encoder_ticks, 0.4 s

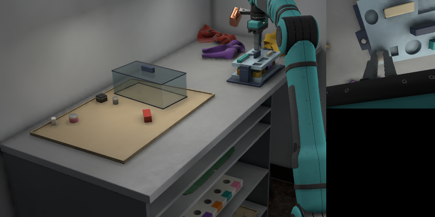R joints 58 26 66 0 88 -54, 511 -731 97, 0 0 -100, 8 100 0, 14. Base. Camera -153 1224 735, 47 -78 -41, -87 -49 -6
2712,2349,2797,2049,3045,1434,14,0,0,2048

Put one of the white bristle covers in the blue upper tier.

2712,2349,2801,2049,3041,1433,24,0,0,2048
